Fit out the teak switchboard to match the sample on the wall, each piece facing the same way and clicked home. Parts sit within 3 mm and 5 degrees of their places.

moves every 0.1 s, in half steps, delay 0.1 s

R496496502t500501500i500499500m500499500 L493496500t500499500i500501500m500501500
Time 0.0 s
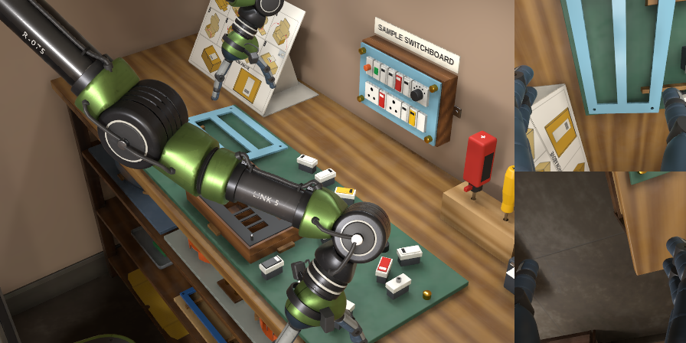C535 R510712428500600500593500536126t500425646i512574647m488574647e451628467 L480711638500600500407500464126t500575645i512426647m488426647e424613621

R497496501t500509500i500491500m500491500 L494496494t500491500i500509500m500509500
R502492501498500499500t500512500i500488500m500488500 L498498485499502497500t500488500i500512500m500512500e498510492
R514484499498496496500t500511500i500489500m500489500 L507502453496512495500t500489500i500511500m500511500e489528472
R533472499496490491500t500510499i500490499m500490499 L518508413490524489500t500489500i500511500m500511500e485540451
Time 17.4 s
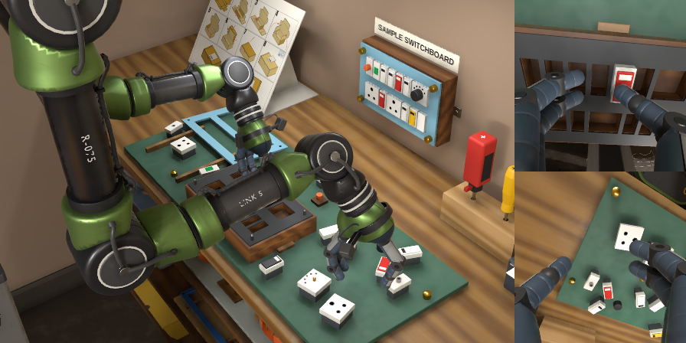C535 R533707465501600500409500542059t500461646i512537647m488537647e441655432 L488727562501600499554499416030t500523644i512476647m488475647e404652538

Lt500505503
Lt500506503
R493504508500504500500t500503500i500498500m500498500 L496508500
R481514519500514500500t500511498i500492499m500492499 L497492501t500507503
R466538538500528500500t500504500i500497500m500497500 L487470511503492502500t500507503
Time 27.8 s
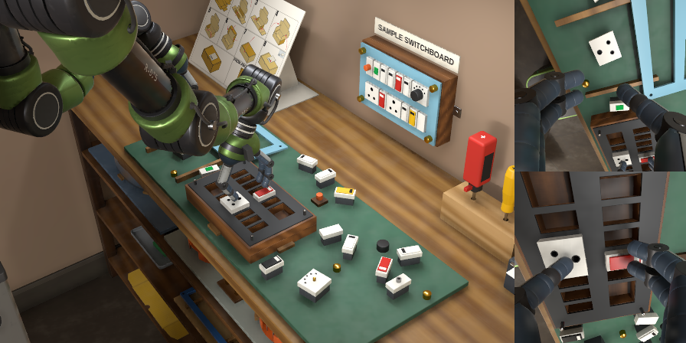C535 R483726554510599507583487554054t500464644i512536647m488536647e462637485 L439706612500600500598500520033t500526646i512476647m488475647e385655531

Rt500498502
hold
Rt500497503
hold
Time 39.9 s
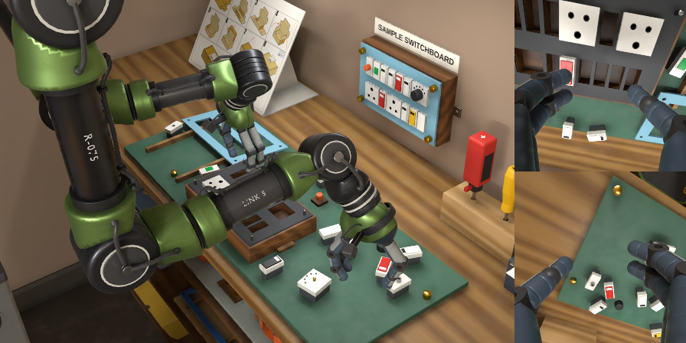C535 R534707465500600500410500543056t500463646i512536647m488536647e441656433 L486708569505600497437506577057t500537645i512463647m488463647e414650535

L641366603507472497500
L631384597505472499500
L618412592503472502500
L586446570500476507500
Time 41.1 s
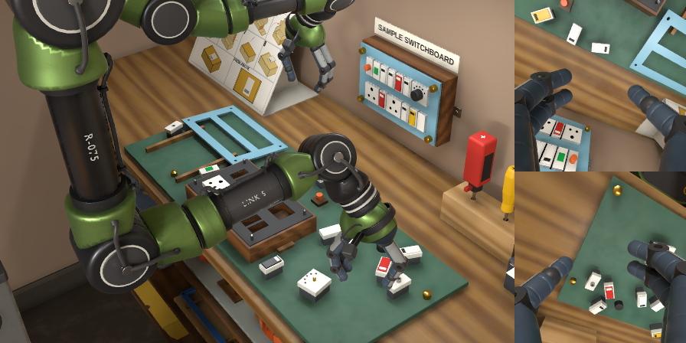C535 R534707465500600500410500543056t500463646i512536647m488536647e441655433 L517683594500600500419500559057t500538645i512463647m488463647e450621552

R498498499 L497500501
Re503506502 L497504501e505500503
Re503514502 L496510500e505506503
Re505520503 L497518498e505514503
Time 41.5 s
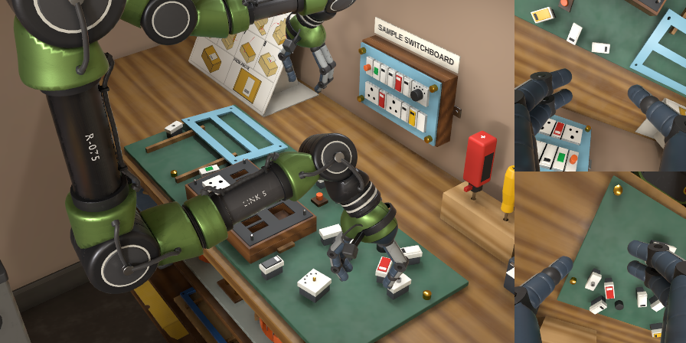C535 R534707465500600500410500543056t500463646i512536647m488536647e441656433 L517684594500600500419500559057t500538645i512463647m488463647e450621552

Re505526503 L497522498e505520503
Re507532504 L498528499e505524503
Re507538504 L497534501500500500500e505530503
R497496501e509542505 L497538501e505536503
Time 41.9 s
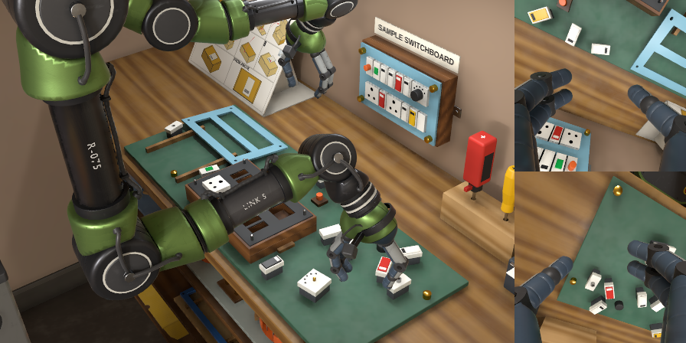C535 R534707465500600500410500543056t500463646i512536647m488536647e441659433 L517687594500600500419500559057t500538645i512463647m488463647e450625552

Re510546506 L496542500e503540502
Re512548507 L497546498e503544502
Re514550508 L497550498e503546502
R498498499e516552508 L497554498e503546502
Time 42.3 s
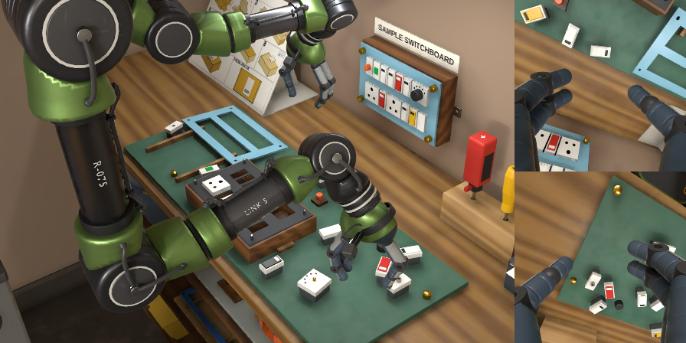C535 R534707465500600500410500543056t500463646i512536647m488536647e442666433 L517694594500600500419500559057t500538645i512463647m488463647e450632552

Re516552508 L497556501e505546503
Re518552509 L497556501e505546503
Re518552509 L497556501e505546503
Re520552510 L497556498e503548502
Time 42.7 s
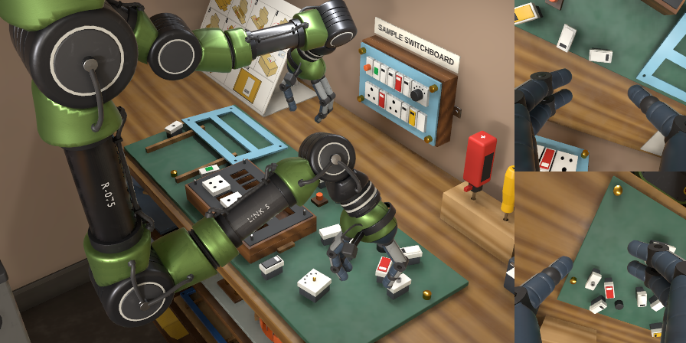C535 R534707465500600500410500543056t500463646i512536647m488536647e444677434 L517705594500600500419500559057t500538645i512463647m488463647e451642552

Re522552511 L497554498e503548502
Re523552512 L497554498e503548502
Re523552512 L498552499e503548502
Re525552513 L497550501e503548502
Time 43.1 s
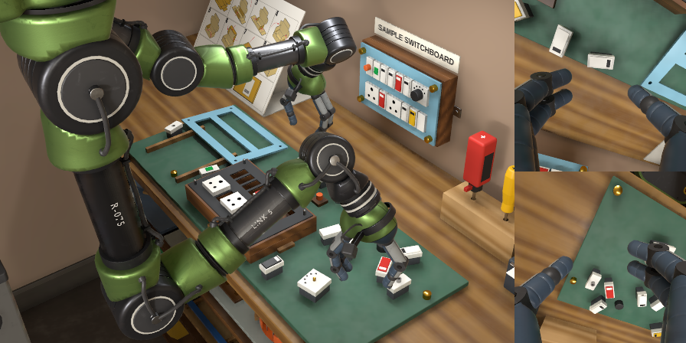C535 R534707465500600500410500543056t500463646i512536647m488536647e446684436 L517713594500600500419500559057t500538645i512463647m488463647e451649552

Re527552514 L497546501e503550502
Re528552515 L496542500e502550501
R498500499e528550515 L497538498e502550501
Re525542513 L497534498e503540502
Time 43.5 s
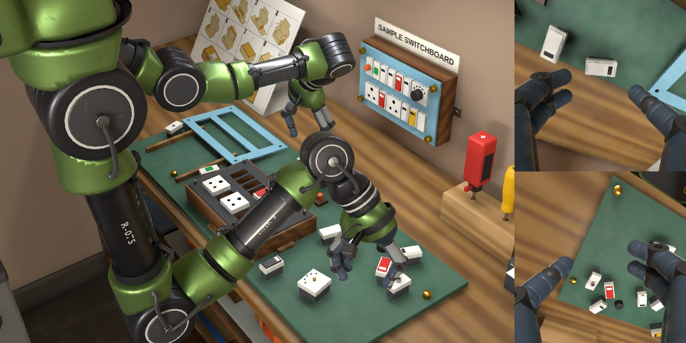C535 R534707465500600500410500543056t500463646i512536647m488536647e451694438 L517722594500600500419500559057t500538645i512463647m488463647e450660552

Re522532511 L498528499e503530502
Re516522508 L497522501e503520502
R497500501 L497518501e503512502
Le503506502
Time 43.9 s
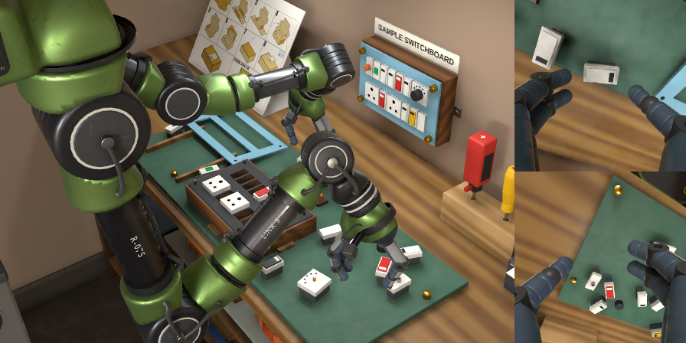C535 R534707465500600500410500543056t500463646i512536647m488536647e453698439 L517727594500600500419500559057t500538645i512463647m488463647e450664552

L497506498
hold
hold
L496508500
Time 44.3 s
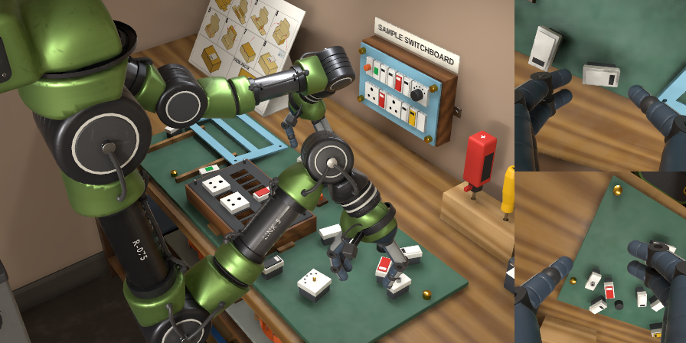C535 R534707465500600500410500543056t500463646i512536647m488536647e454699440 L517728594500600500419500559057t500538645i512463647m488463647e450666552

L496516500500502500500
L496532500
L496542500
L496538500500502500500
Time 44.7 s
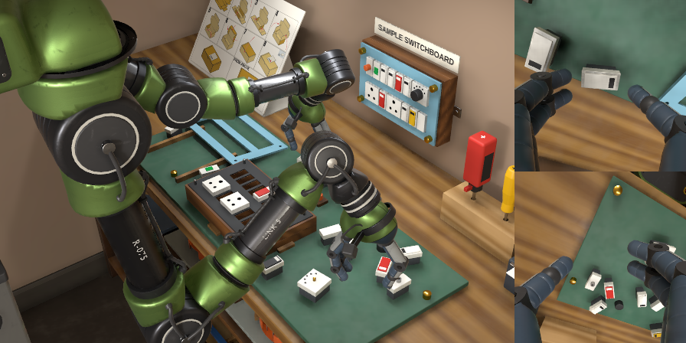C535 R534707465500600500410500543056t500463646i512536647m488536647e454699440 L517732594500600500420500560057t500538645i512463647m488463647e451666552

L496524500t500496500i500504500m500504500
L496510500t500495500i500505500m500505500
L497504498t500495500i500505500m500505500
Lt500495500i500505500m500506500
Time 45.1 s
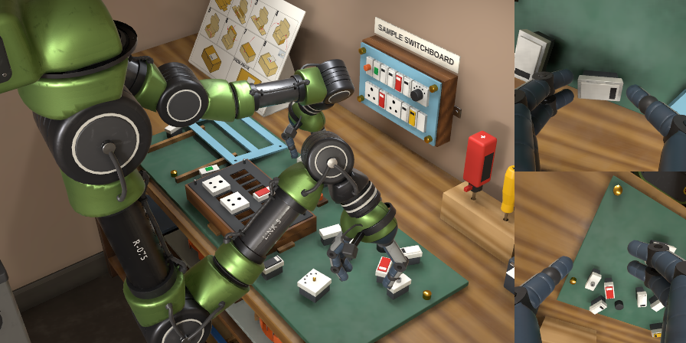C535 R534707465500600500410500543056t500463646i512536647m488536647e454699440 L517736594500600500420500560052t500535645i512466647m488466647e451665552

Lt500495500i500505500m500506500
Lt500495500i500505500m500506500
Lt500500501i500505500m500501500
Lt500496499i500503499m500504499
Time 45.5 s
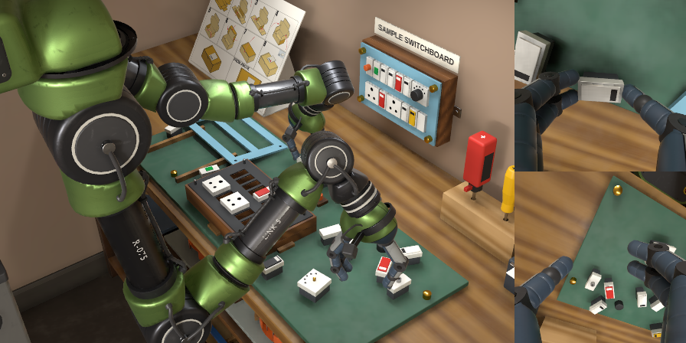C535 R534707465500600500410500543056t500463646i512536647m488536647e454699440 L517736593500600500420500560042t500531646i512471647m488471647e451665552

Lt500489497i500508498m500509498
Lt500481494i500512497m500514496
Lt500481494i500514496m500515496
L495498501t500481494i500515496m500516495
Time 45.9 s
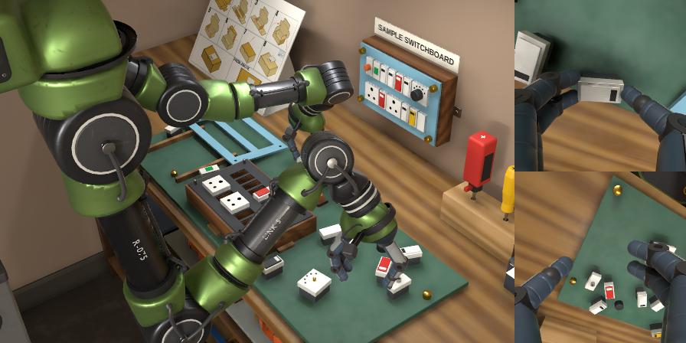C535 R534707465500600500410500543056t500463646i512536647m488536647e454699440 L517736593500600500420500560039t500529645i512472647m488472647e451665552

Lt500482495
hold
L497498501m500516496
hold
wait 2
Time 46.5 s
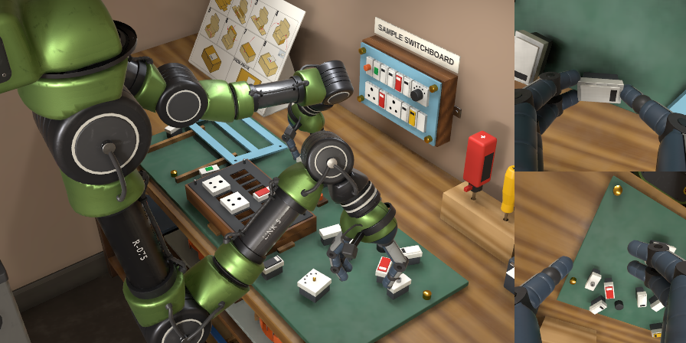C535 R534707465500600500410500543056t500463646i512536647m488536647e454699440 L516736594500600500420500560039t500528645i512472647m488472647e451665552

L498482499
L498462499501502498500
L501426494501512494500
L501404482503528490500
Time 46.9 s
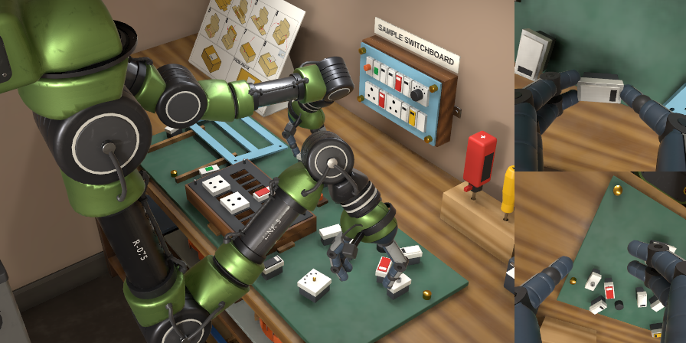C535 R534707465500600500410500543056t500463646i512536647m488536647e454699440 L517731594501600500421500562039t500528645i512472647m488472647e449667552

L488408458504556493500
L468432434504584498500
L450462416502604504500
L443482409501612505500
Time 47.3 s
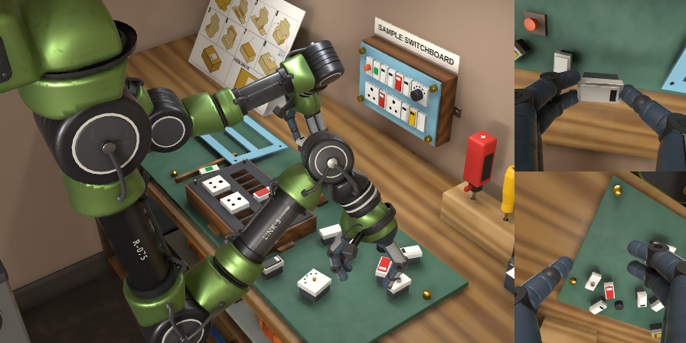C535 R534707465500600500410500543056t500463646i512536647m488536647e454699440 L514719585504600501451501587039t500528645i512472647m488472647e439680544

L440494406501616505500
L441498408501616505500
L444500408502616504500
L445500409501616503500
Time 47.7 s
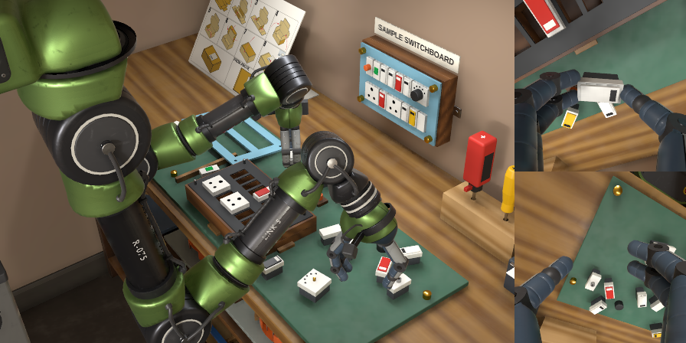C535 R534707465500600500410500543056t500463646i512536647m488536647e454699440 L505718571501600500507500600039t500528645i512472647m488472647e426689537

L447500410502616501500
L449500413500612500500
L457510428500596500500
L467518443498574499500
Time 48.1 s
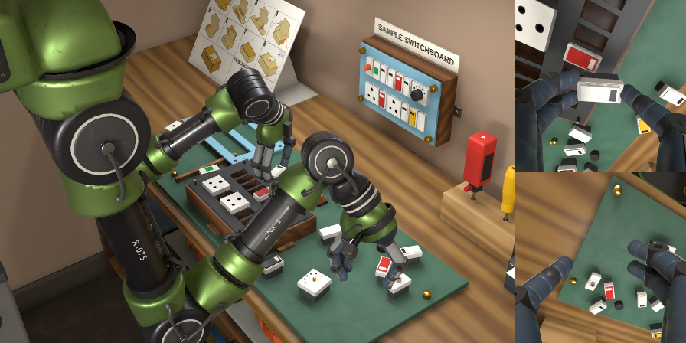C535 R534707465500600500410500543056t500463646i512536647m488536647e454699440 L496719555500600500571500570039t500528645i512472647m488472647e406697530

L481518465498546499500
L490512482
hold
hold
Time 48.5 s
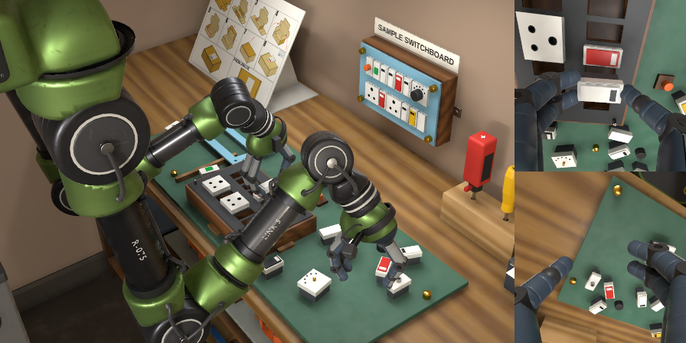C535 R534707465500600500410500543056t500463646i512536647m488536647e454699440 L494721551500600500584500555039t500528645i512472647m488472647e401699529

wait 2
L497500501501502503500
L499504502
L500510500501504505500
L500518500
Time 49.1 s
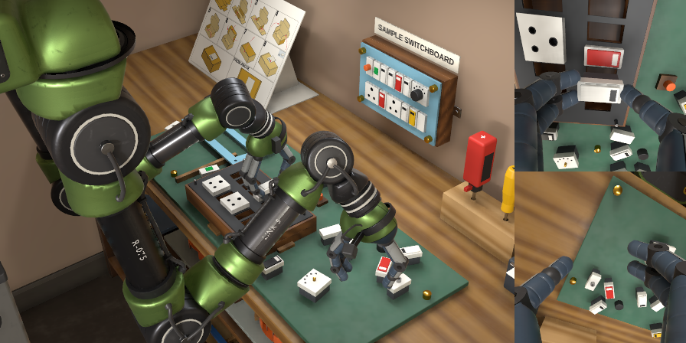C535 R534707465500600500410500543056t500463646i512536647m488536647e454699440 L494722551499600500584501554039t500528645i512472647m488472647e401698529

L498522499
L497522501
L497516501
L497512501
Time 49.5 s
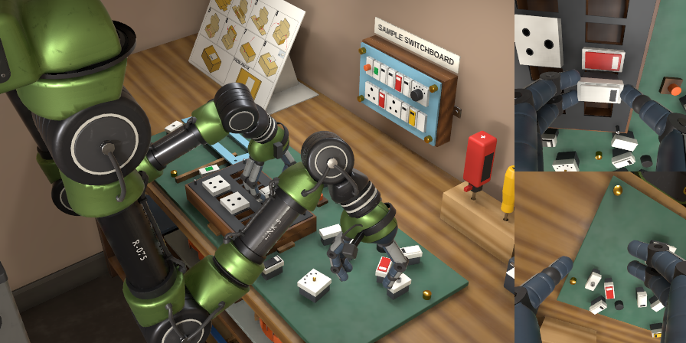C535 R534707465500600500410500543056t500463646i512536647m488536647e454699440 L494725551497600500585502553039t500528645i512472647m488472647e400699529

hold
hold
hold
hold
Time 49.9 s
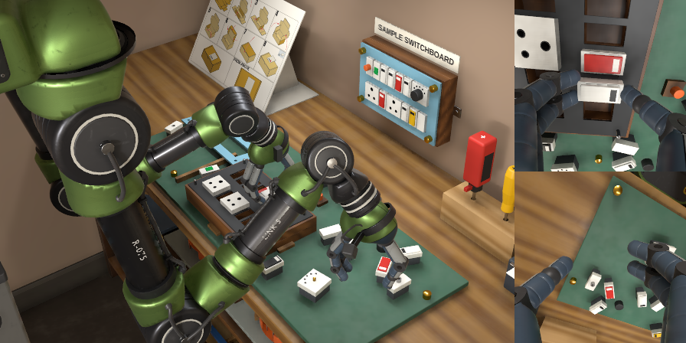C535 R534707465500600500410500543056t500463646i512536647m488536647e454699440 L494726551498600500585502553039t500528645i512472647m488472647e400699529

L498502499t500479494i500518495m500519495
L498506499t500472489i500524492m500524492
L498510499t500471488m500525491
L497512501t500477492i500519494m500519494
L497510501t500493499i500507499m500507499
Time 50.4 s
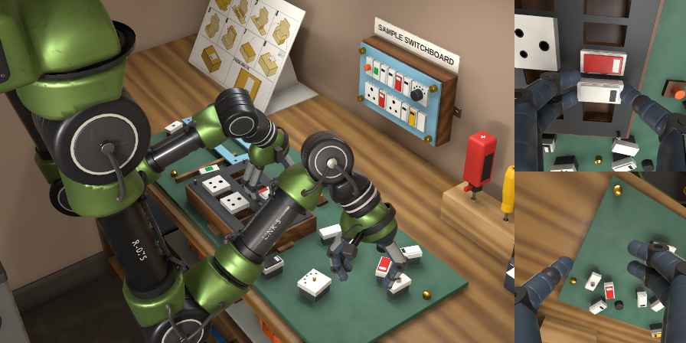C535 R534707465500600500410500543056t500463646i512536647m488536647e454699440 L494727551498600500585502553038t500528644i512472646m488472647e400699529

L497510501t500501500i500499500m500499500
Lt500503500i500498500m500498500
L498500499t500503500i500497500m500497500
L498480499t500504500i500496500m500496500
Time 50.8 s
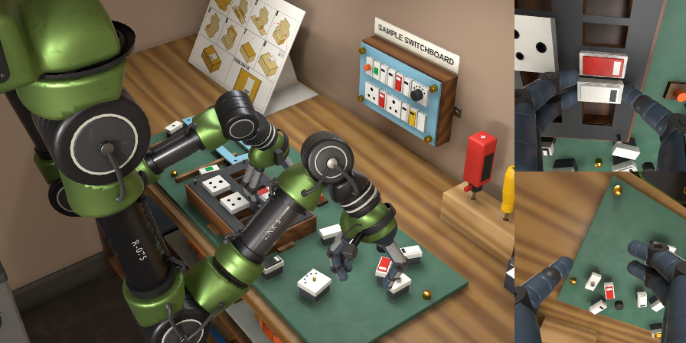C535 R534707465500600500410500543056t500463646i512536647m488536647e454699440 L494729551498600500585502553043t500530645i512470647m488470647e399699529

L497462498t500506501i500494500m500494500
L483458490
L467466480497500501500i500497500
L454480472
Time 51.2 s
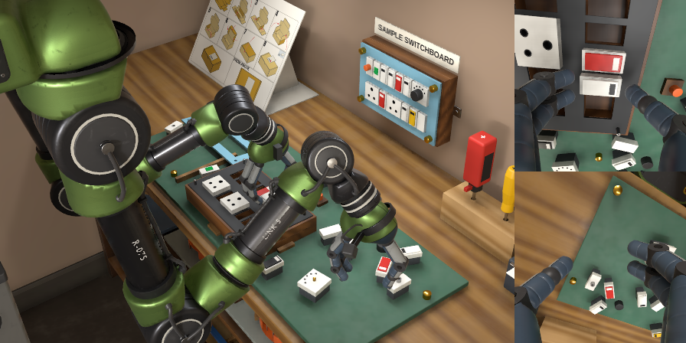C535 R534707465500600500410500543056t500463646i512536647m488536647e454699440 L494724551498600500585502553053t500536645i512465647m488465647e400699529

L452492471496500502500
L464508478
L481522489
L493532496
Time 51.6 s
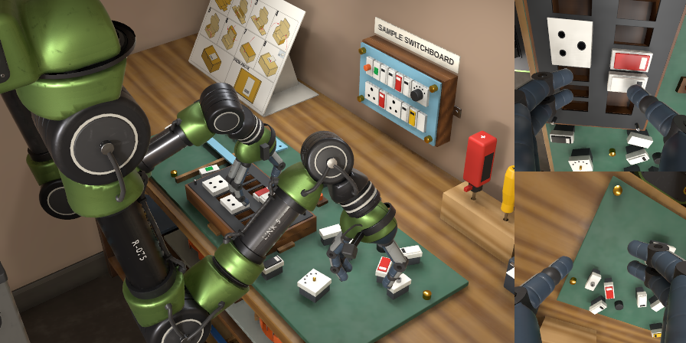C535 R534707465500600500410500543056t500463646i512536647m488536647e454699440 L487722546497600499585503553055t500537646i512464647m488464647e395700528

L498536499
L497532498
hold
hold
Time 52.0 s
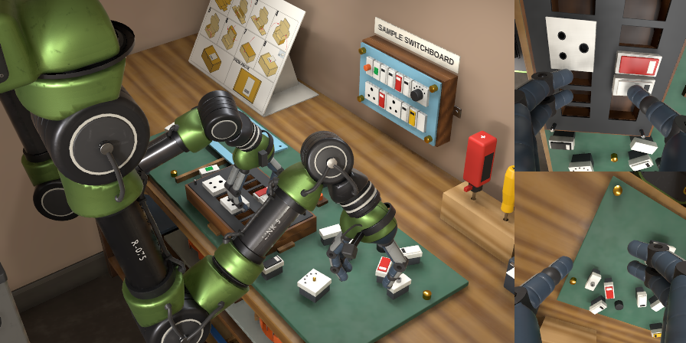C535 R534707465500600500410500543056t500463646i512536647m488536647e454699440 L487726546498600500585502553055t500536645i512464647m488464647e392700527

hold
L496500500
L496484500t500502501
L496482500
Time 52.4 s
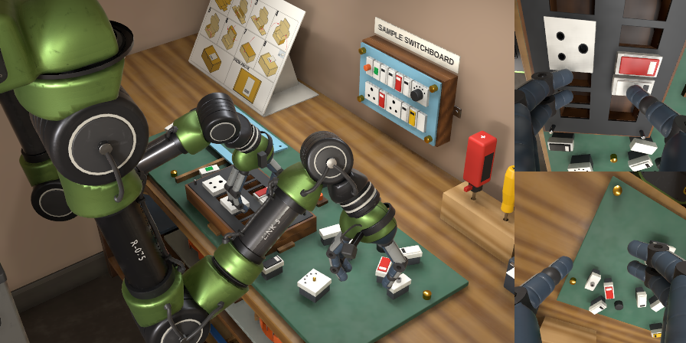C535 R534707465500600500410500543056t500463646i512536647m488536647e454699440 L486726546498600500585502553055t500537645i512464647m488464647e392700527

L498484499
L497490498
Lt500499500
hold
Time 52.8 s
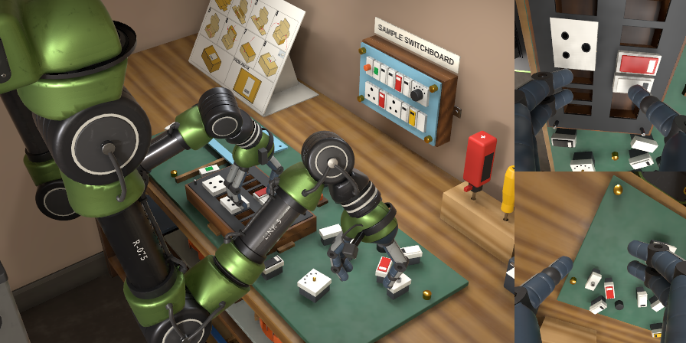C535 R534707465500600500410500543056t500463646i512536647m488536647e454699440 L486724546497600499585504553056t500538646i512464647m488464647e393700527

hold
hold
hold
L500500500
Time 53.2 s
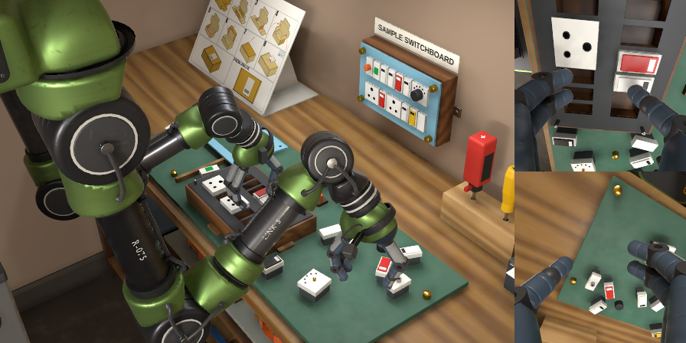C535 R534707465500600500410500543056t500463646i512536647m488536647e454699440 L486724546497600498585504553056t500537646i512464647m488464647e394700527

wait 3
R498498499 L499498502
R498490499e502492501 L497488501e502492501
R498474499e502476501 L497472501e502476501
R498454499e503458502 L498454499e502460501
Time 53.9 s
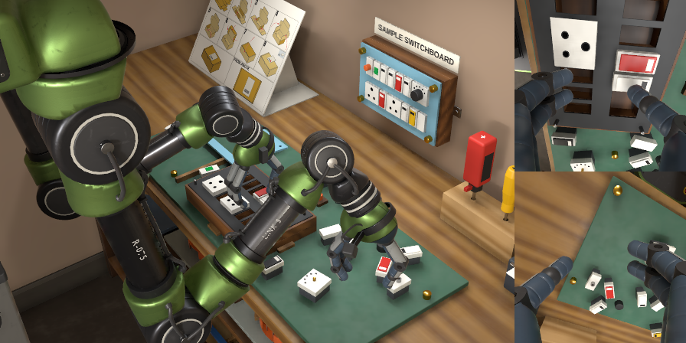C535 R534706465500600500410500543056t500463646i512536647m488536647e454698440 L486722546497600498585504553056t500537646i512464647m488464647e394699528

R497438501e505448503 L498438499e504448500
R497434501e507444504 L498436499e504444500
R497436501e505444503 L498438499e504444500
R498442499e502444501 L498442499e502444501
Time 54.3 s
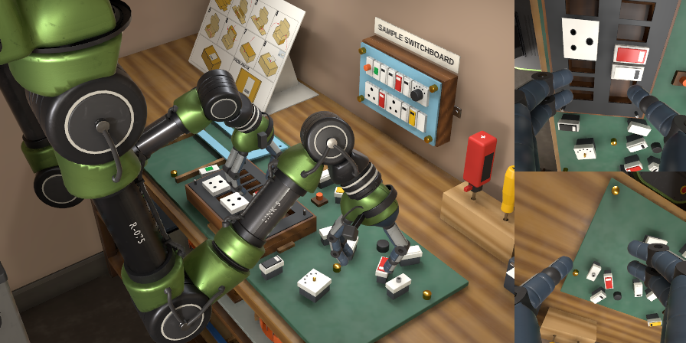C535 R534695465500600500410500543056t500463646i512536647m488536647e455689440 L487712546497600498585504553056t500537646i512464647m488464647e395690528

R498448499e498444499 L498448499e500444500
R498462499e493450496 L497460501e496450500
hold
hold
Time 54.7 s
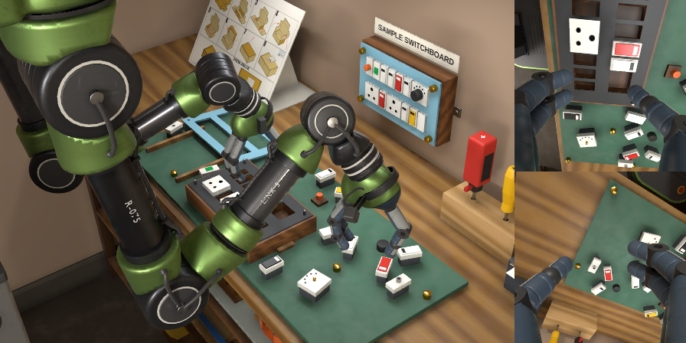C535 R534689465500600500410500543056t500463646i512536647m488536647e454681440 L487705546497600498585504553056t500537646i512464647m488464647e394682528

hold
hold
R506498513500508500500t500507500i500493500m500493500 L490498513500496500500
R516504531500518500500t500502500i500499500m500499500 L478498529500490500500
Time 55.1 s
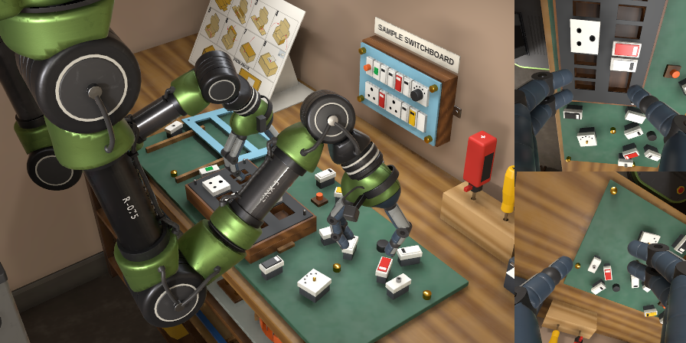C535 R534689465500600500410500543056t500463646i512536647m488536647e454681440 L487705546497600498585504553056t500537646i512464647m488464647e394681528

R538528565500540500500t500509498i500493499m500493499 L453500563501480498500
R560560599500558500500t500503500i500497500m500497500 L433500595501468498500
R575592624500574500500t500505500i500495500m500495500 L416500620501460498500
R580612635500580500500t500504501i500496500m500496500 L410500630501458498500
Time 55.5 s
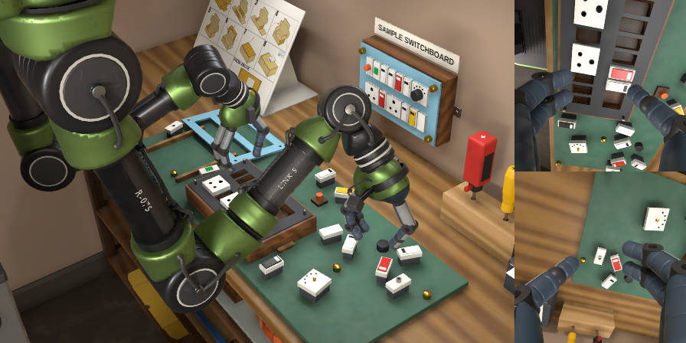C535 R543697479499600500426499567042t500470645i512529646m488529646e465678448 L477705559498600498575503566056t500537646i512464647m488464647e388682528

R579616629501578498500t500503500i500498500m500498500 L410500626503458499500
R572612621499572497500t500515495i500488497m500488497 L415500617503460499500
R564602606499566497500t500501500i500498500m500498500 L421498609504462500500
R556592592501558498500t500507498i500494499m500495499 L424498603503464499500
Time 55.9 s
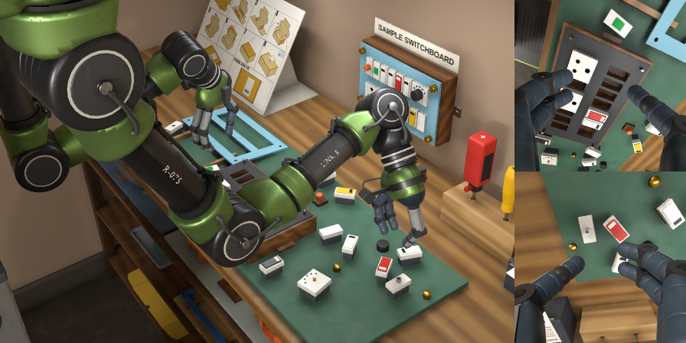C535 R555716500500600499460500592024t500480643i512522645m488522645e480669463 L464706580499600498558502581056t500537646i512464647m488464647e384682527

R549582578501550498500t500494502i500503501m500503501 L425498604503466499500
R534558553503534499500 L420500613503464499500
R517532529503520499500t500495502i500503501m500503501 L415500622503460499500
L415502617503460499500
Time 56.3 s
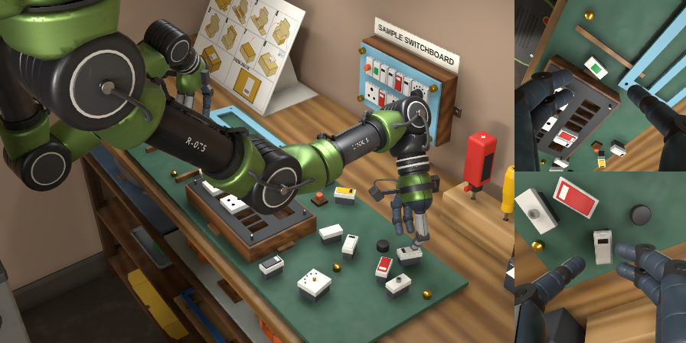C535 R562727510500600500482500598032t500475645i512524646m488524646e493656474 L451706598500600498540501591056t500537646i512464647m488464647e385682528

R499502502 L423502605503464499500
L445504572502474501500
L470504542
L488504516
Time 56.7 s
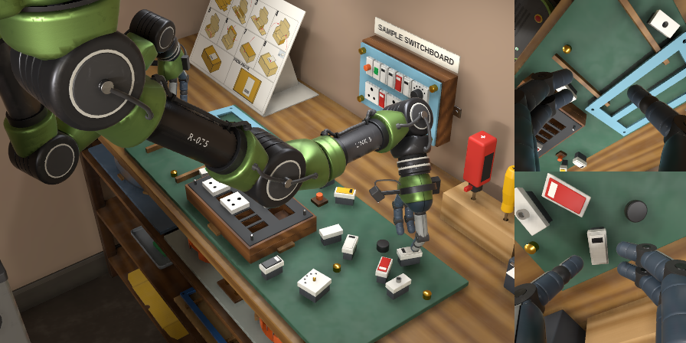C535 R562728511500600500483500599034t500474646i512525646m488525646e493656475 L441707612501600499525501597056t500537646i512464647m488464647e387682532

L495502504502498501500
hold
hold
L499498497
hold
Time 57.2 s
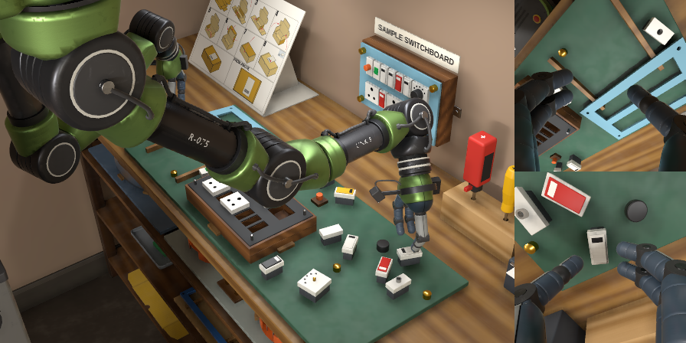C535 R562728511500600500483500598034t500474646i512525646m488525646e493656474 L441707613500600499524501597056t500537646i512464647m488464647e387682532

hold
hold
L499498497
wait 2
R498506496
R499516495498500499500
R499534495
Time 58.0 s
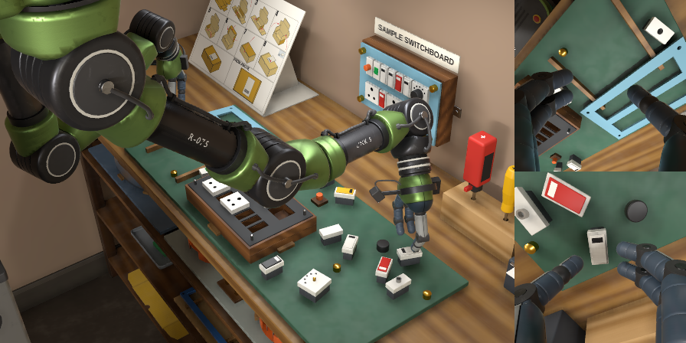C535 R562728511500600500483500598034t500474646i512525646m488525646e493656474 L441707613500600499524501597056t500537646i512464647m488464647e387682532

R499544495
R498538496
R498524496t500505500i500496500m500496500
R498512496i500495500m500495500
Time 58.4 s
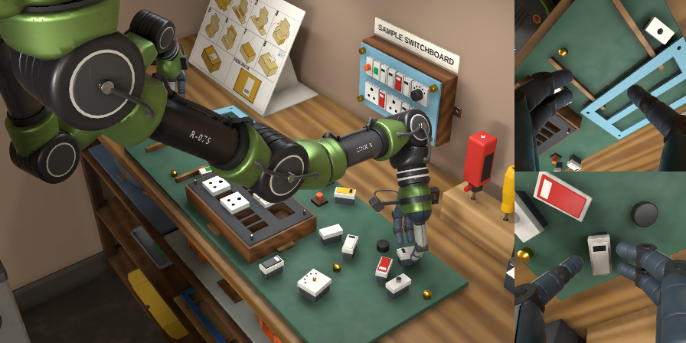C535 R562734510500600500483500598034t500474646i512525646m488525646e494654476 L441707613500600499524501597056t500537646i512464647m488464647e387682532

Rt500505500
R499502497t500505500i500495500m500495500
Rt500505500i500495500m500495500
Rt500505500i500495500m500495500
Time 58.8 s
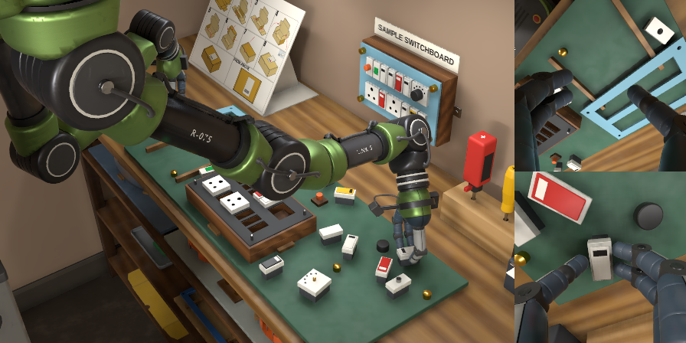C535 R562736510500600500483500598023t500480646i512520646m488520646e495653476 L441707613500600499524501597056t500537646i512464647m488464647e387682532

Rt500501500i500499500m500499500
Rt500507497i500495498m500495498
Rt500514494i500490496m500490496
R498490499t500519491i500486494m500486494
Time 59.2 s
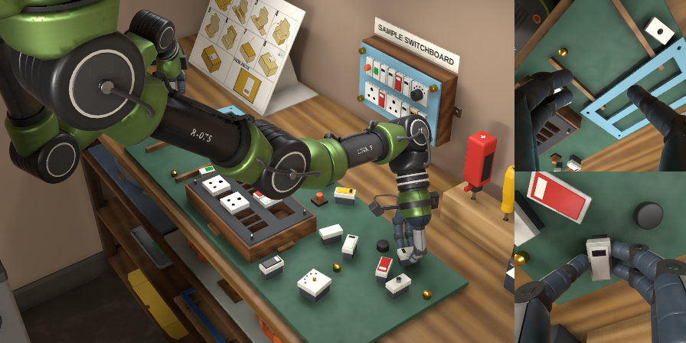C535 R562736510500600500483500598018t500482645i512518647m488518647e495653476 L441707613500600499524501597056t500537646i512464647m488464647e387682532

R498472499t500517493
R497444510504506498500t500517493i500485495m500486495
R496414526508518491500
R490404559519542484500
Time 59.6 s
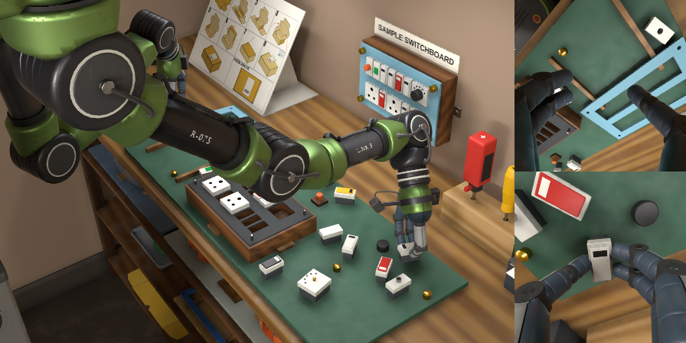C535 R563731511501600501484500599017t500484645i512518646m488518646e493656475 L441707613500600499524501597056t500537646i512464647m488464647e387682532

R480420600532570477500
R465450628543592479500
R450474641548606487500
R433488635548610498500
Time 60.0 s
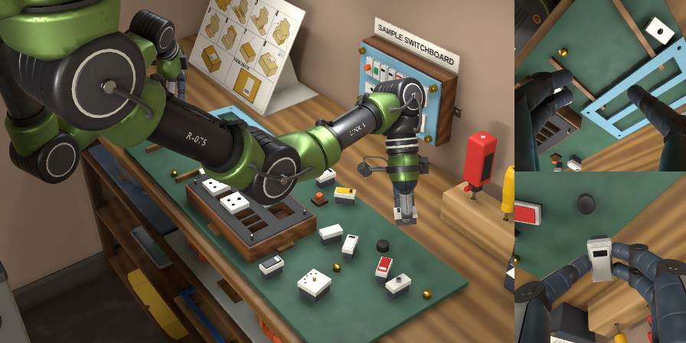C535 R560720525514598513515485598017t500484645i512518647m488518646e491656477 L441707613500600499524501597056t500537646i512464647m488464647e387682532

R412496620545612511500
R390498597537610524500
R369500578528610535500
R355498562519610542500
